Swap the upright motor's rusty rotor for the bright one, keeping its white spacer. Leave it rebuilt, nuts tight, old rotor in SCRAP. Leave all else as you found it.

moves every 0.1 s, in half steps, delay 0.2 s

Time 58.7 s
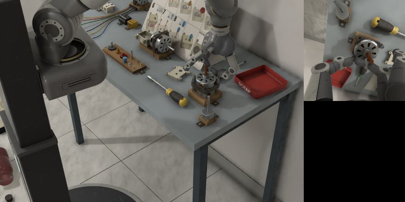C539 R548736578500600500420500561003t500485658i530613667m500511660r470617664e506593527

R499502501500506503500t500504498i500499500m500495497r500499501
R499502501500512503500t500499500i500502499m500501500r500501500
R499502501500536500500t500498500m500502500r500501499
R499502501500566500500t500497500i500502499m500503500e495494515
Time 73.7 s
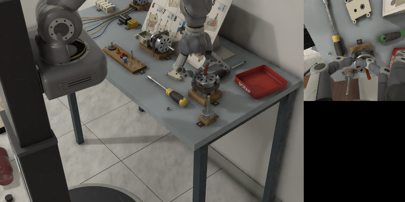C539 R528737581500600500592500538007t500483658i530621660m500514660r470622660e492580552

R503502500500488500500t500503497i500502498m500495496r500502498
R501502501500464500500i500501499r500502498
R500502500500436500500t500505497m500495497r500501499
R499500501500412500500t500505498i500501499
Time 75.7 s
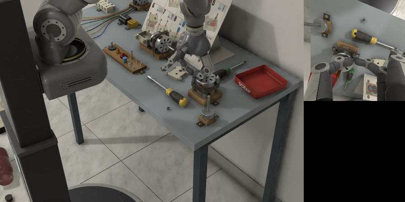C539 R527736581500600500422500562003t500485658i530609669m500511660r470613667e500585533

R500500503500592500500
R500500500500604500500r500502499
R501500499500610500500r500502499
R501500499500612500500
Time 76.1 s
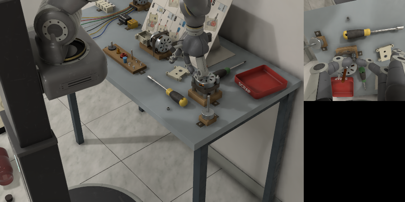C539 R527736582500600500458500591007t500482658i530612668m500513660r470612667e499584537

R501500499500614500500t500501500i500506495m500501500r500504497e486492532
R501500499500614500500i500507494r500508494
R501500499500614500500i500510492r500509493
R501500499500608500500r500507494
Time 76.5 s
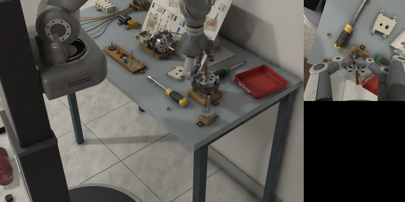C539 R528737581500600500551500586008t500482658i530614666m500514660r470615665e495582545

R500500500499570501500i500509492r500504496
R500498500500526500500i500505496
R501500499500504500500i500504496r500504496
hold
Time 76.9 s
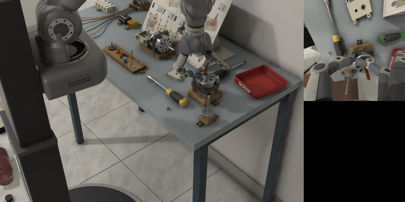C539 R528737582500600500592500538008t500483658i530621660m500515660r470621660e492580552

R500500500t500503500i500502498m500497500r500505496
R500500500500496500500t500505500m500495500
R500500500500494500500t500501500
R500500500500492500500m500495500
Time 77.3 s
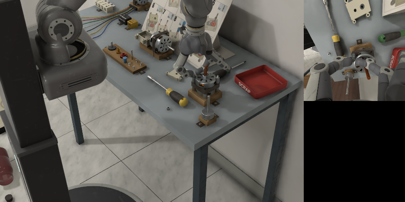C539 R528737581500600500592500538006t500484658i530625657m500514660r470622659e492580552

R500500500500490500500t500502498i500499501m500497498
R500500500500468500500t500504497i500496503m500496497r500498502
R499502501500438500500t500505498i500495504m500496497r500497503
R499502501500412500500t500505498i500495505m500495497
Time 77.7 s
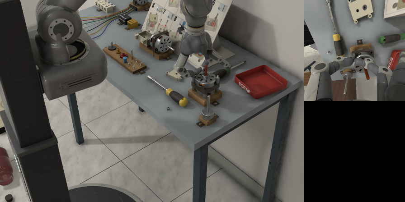C539 R528736581500600500589500546003t500484658i530625657m500511660r470625657e492580551

R499500501500396500500i500496504m500494497r500497503
R499500501500388500500i500495504m500493496r500497502
R499502501500386500500t500506497i500497502m500492496r500497502
R499502501500386500500
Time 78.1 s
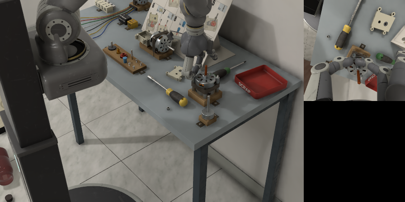C539 R528736581500600500548500588003t500485658i530620661m500511660r470622660e495581546

R497502500501386501500i500497502m500490495r500502499
R497502500501388501500e519518456
R497502500500392500500t500507496i500496503m500489494r500503497
R499502501500428500500
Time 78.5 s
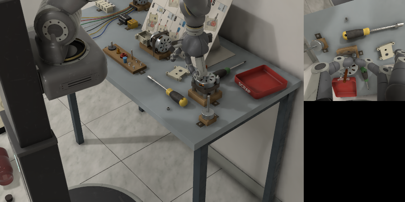C539 R527736581500600500454500589003t500485658i530615664m500511660r470615665e498584538

R499502501500472500500t500508495i500497502m500488493r500497502
Rt500509495i500497502m500487492r500494504
Ri500497502r500493505
Rt500508495m500488493
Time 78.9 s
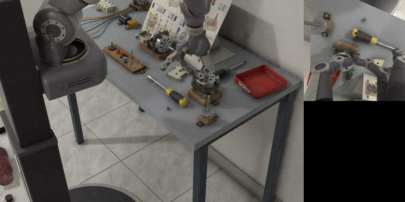C539 R527736581500600500420500560003t500485658i530612667m500511660r470616664e500586532

R499502501500506500500t500503498i500499500m500495497r500501499
R499502501500512500500t500499500i500502499m500501500r500505497
R499502501500538500500t500498500i500502499m500502500
R500502500500568500500t500497500m500503500r500503498
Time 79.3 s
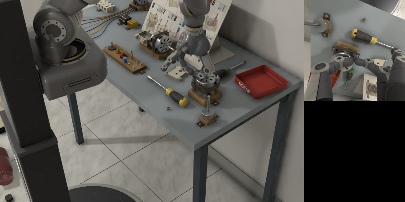C539 R527736581500600500421500562003t500485658i530609668m500511660r470611667e500586533

R500500500500590500500
R501500501501602501500
R503500500500610500500
R503500500500614500500t500501500i500504497m500501500r500503498
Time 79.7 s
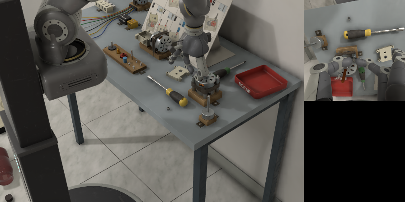C539 R527737582500600500465500594008t500482658i530612667m500513660r470615665e498584537

R501498501500614500500i500507494r500505496e487492531
R501498499500614500500i500510492r500507495
R502500496500614500500
R501500499500608500500i500506496r500504497
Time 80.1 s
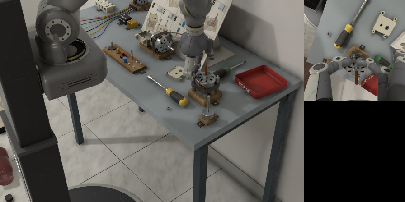C539 R528736582500600500549500587008t500482658i530616664m500514660r470619662e495582545

R500500500500576500500i500503497r500502498
R500500500500530500500i500502498
hold
Ri500502499
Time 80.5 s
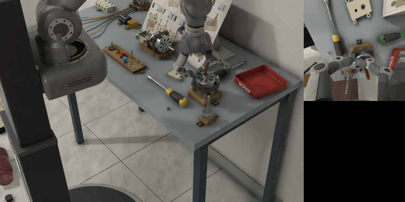C539 R528737581500600500593500538008t500483658i530623658m500514660r470623659e492580551

Rt500502500m500499500r500501499
R499500499500498500500t500505500m500495500
R499500499500494500500t500505500
R500500500500492500500t500500499m500495500
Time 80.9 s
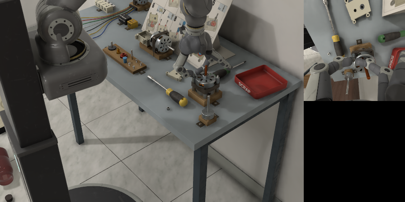C539 R528737581500600500592500538007t500483658i530625657m500514660r470624657e492580552

R501500501500490500500t500503498i500499501m500495497r500499501
R501502501500470500500i500498502r500496503
R499502501500442500500t500505498i500497503r500495505
R499500501500416500500i500497503m500495498r500494505
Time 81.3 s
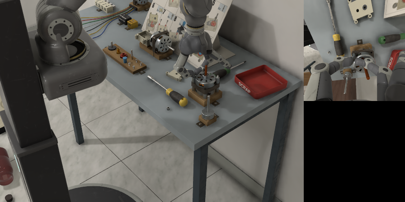C539 R528736581500600500590500543003t500484658i530625657m500511660r470625657e492580551

R499500501500396500500i500497503m500494497r500495504
R499502501500388500500t500505497i500497502m500493496
R499502501500386500500t500506497i500498502m500492496r500496503
R499502501500388500500i500498501r500497502
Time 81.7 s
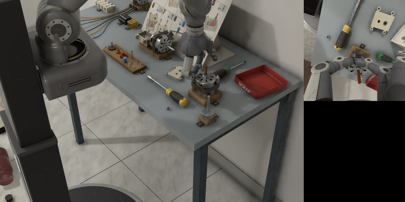C539 R528736581500600500540500592003t500485658i530621661m500511660r470618663e495581546

R499502501500390500500i500496503m500491495r500497502
R497502500499390501500t500507496m500490494r500497502
R497502500499392501500i500494504r500497502
R499502501501420501500t500508496m500489494
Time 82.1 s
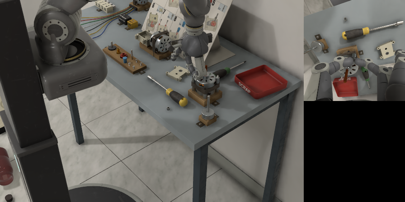C539 R527736581501600500457500590003t500485658i530617663m500511660r470614665e498583538

R499502501501464501500t500508495i500495503m500488493r500497502
hold
Rt500509495i500497502m500487492r500497502
hold
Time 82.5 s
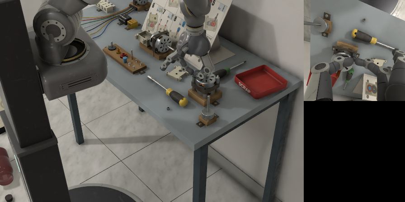C539 R527736581500600500420500560003t500485658i530611667m500511660r470611667e500586532

R499502501500506500500t500504498i500499501m500493497r500499500
R499502501500510500500t500499500i500501499m500500501r500501499e501502499
R499502501500530500500t500498500m500502500r500502499
R499502501500562500500t500497500m500503500
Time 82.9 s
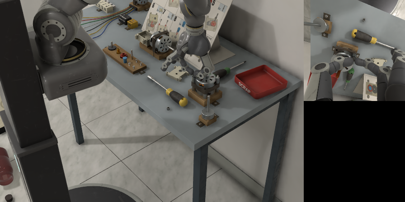C539 R527736581500600500421500562003t500485658i530609668m500511660r470609668e500586533

R501502501500588500500
R501500501500602500500
R500500500500608500500
R501498499500612500500
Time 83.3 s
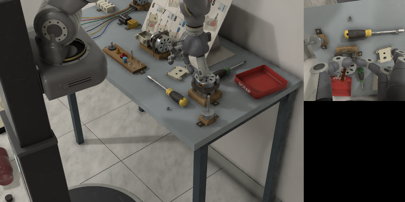C539 R527737582500600500462500592008t500482658i530610667m500513660r470611667e499584536

R503498500500614500500t500501500i500504498m500501500r500503498
R503500500500614500500i500508495r500508494
R501500499500614500500i500509493r500510492
R500500497500612500500i500508493r500509493
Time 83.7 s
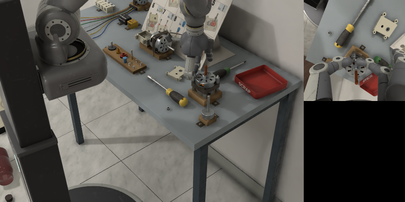C539 R528736582500600500535500594008t500482658i530611667m500514660r470611667e495582544

R500500500500584500500i500506495
R500500500500538500500i500505497r500504497
R501500499500508500500i500503498r500502498
hold
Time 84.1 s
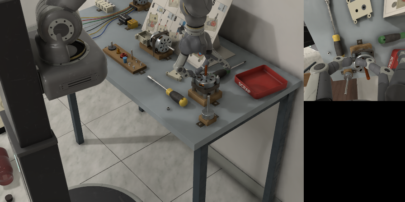C539 R528736582500600500592500539008t500483658i530622658m500514660r470623659e492580552

Rr500501499
R499500501500496500500t500505500m500495500
R499500501500494500500
R499500499500492500500t500501500i500503497m500495500e505502490
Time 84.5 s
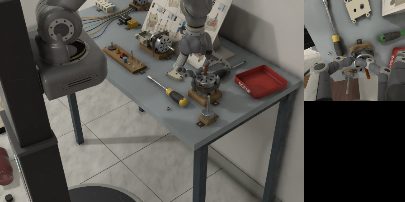C539 R528736581500600500592500538008t500483658i530622660m500514660r470624657e492580552

R501500499500492500500t500501499m500499499
R500502500500476500500t500503497i500501499m500495496r500497502
R500502500500448500500t500504498i500500499m500495497r500495504
R499500501500422500500t500504498r500495505
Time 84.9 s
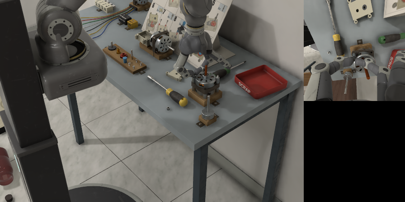C539 R528736581500600500589500545003t500484658i530621660m500511660r470625657e492580551

R499500501500400500500i500501499m500494497r500496503
R499500501500388500500t500504498i500502498m500493497r500496504
R499500501500386500500t500505497i500502498m500493496r500496503
R499502501500386500500m500492496r500496503
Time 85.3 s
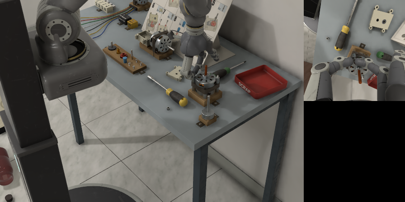C539 R528736581500600500544500590003t500485658i530617664m500511660r470619662e494581546

R499502501500388500500t500506497i500502498r500499501
R499502501500392500500m500491495r500497502
R497502500500392500500t500507496i500503497m500490495
R499500501500412500500i500504497m500489494r500499500
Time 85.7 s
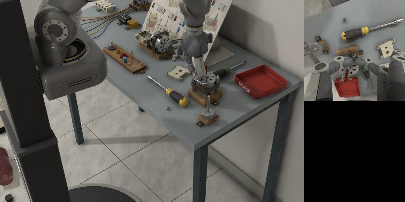C539 R527736581500600500461500592003t500485658i530614666m500511660r470616664e498583538

R499502501499456501500t500508496i500504497r500498501
Rt500509495m500488493r500497502
hold
R499502501501502501500i500501499m500487492r500496502
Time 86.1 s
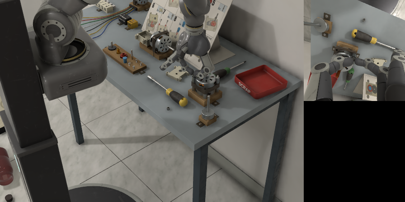C539 R527736581500600500420500561003t500485658i530614666m500511660r470613666e500585533

hold
Rt500510494m500485491r500497502
R499502501500504500500t500506497i500502499m500492496r500500501
R499502501500508500500t500501500m500499500r500501500
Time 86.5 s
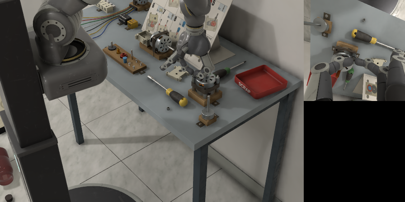C539 R527736581500600500420500560003t500485658i530613667m500511660r470609668e500586532

R499502501500526500500t500499500m500501500r500501499
R499502501500554500500t500497500m500503500e498496513
R501502501500582500500
R501502501500600500500
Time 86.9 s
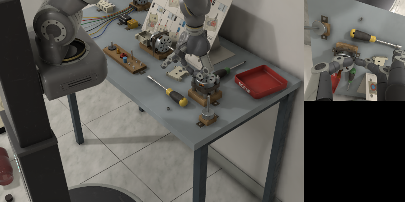C539 R527736581500600500430500571003t500484658i530615666m500511660r470609669e500585533

R501500501500608500500
R500498500500612500500
R501498499500614500500
R501500499500614500500t500501500i500503498m500501500r500505497
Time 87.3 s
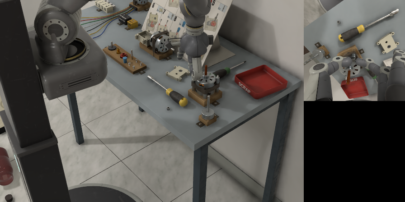C539 R527736582500600500498500600008t500482658i530615665m500513660r470609668e498583539

R503500500500614500500i500506495r500510494
R501500499500612500500i500507494r500511492
R500500497500592500500r500509493
R500500497500548500500
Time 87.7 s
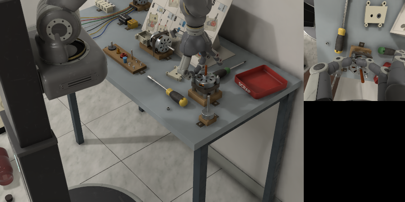C539 R528736582500600500576500565008t500482658i530618663m500514660r470616664e494581548

Ri500505496r500504497
R500500500500500500500
Ri500505496
R500500500500498500500t500506500m500495500r500501499
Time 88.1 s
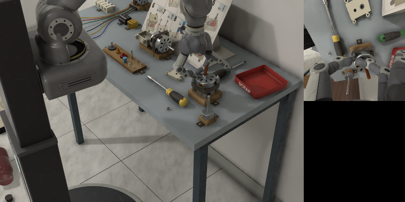C539 R528736581500600500593500538008t500483658i530621660m500514660r470624658e492580552

R500500500500494500500
R500500500500492500500t500502500m500495500
R501500501500492500500t500502498m500497498
R501500501500480500500t500503497i500500499m500495496r500497502
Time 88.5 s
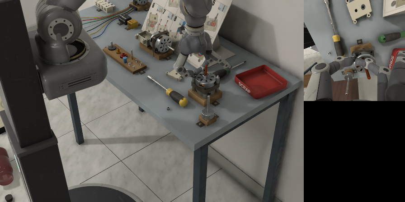C539 R528736581500600500592500540004t500485659i530623659m500512661r470625657e492580551

R500500500500454500500t500505497i500499501m500494497r500496503
R500502500500426500500i500499501r500495504
R499502501500404500500m500494497r500495504e519510461
R499502501500390500500i500499500m500493497
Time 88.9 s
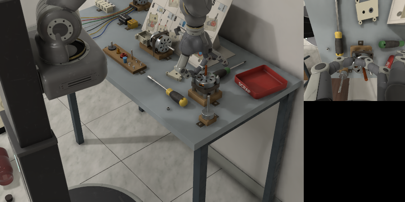C539 R528736581500600500578500562003t500485659i530620661m500511660r470621659e493580550

R499502501500384500500t500506496i500498501m500493496r500495504
R499502501500386500500
R499502501500388500500t500507496i500495504m500491495r500496503
R499502501500390500500
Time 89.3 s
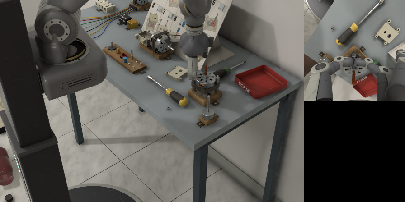C539 R527736581500600500507500600003t500485659i530619662m500511660r470617663e496582542

R499500501499390501500t500508496i500494505m500490495r500497502
R499500501499404501500
R500502500501446501500t500509495m500489494r500497502
Rm500488493r500497502
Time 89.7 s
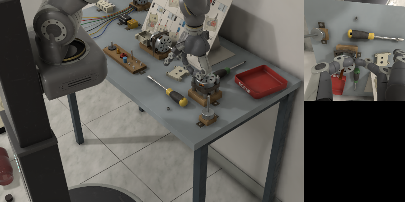C539 R527736581500600500431500572002t500485659i530614666m500511660r470613666e500585534

R499502501
Rt500510494m500486492r500497502
Rt500507496m500491495r500499501
R499502501500506500500t500502499m500498499r500501500
R499502501500520500500t500499500m500501500r500502499
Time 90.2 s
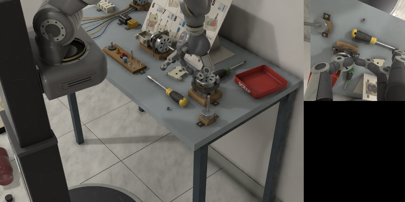C539 R527736581500600500421500561002t500485659i530612667m500511660r470610668e501586531

R500502503500548500500t500497500m500503500r500501499
R500502503500576500500
R501500501500596500500
R500500500499606501500
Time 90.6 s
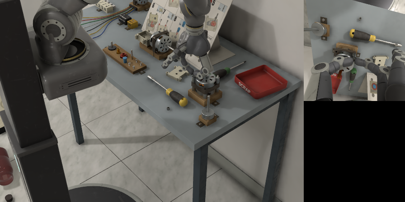C539 R527736581500600500433500574004t500484658i530612667m500511660r470611668e500585533

R501500499499612501500t500499500e487492531
R501500499500614500500
R501500499500614500500t500501500i500504497m500501500r500504497
R501500499500614500500i500508494r500509494
